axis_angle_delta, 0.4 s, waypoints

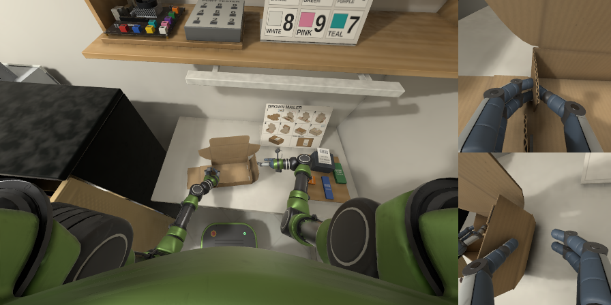R 514 -205 107, 43 57 -70, 39 -82 -43, 53, tips 0 -35 146, 12 35 146, -12 34 147. L 494 105 39, 82 3 -57, 5 -100 1, 0, tips 0 6 144, 12 -8 145, -12 -7 146. Base. Head 0 60. Camera 96 -1 950, 50 0 -87, 0 -100 0

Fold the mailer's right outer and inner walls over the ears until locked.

right position: -0.4 5.2 0.1; rotation: 0.79 -0.60 0.11 0.8; gripper: 5.4; thumb: 0.0 -0.1 -0.1; index: 0.0 0.0 0.0; middle: 0.0 0.0 0.0
left position: -0.1 -0.1 -0.9; rotation: 0.03 -0.63 -0.77 0.6; thumb: 0.0 -2.7 -1.7; index: 0.0 2.3 -1.1; middle: 0.0 2.2 -1.2
base: 0.0 0.0 0.0
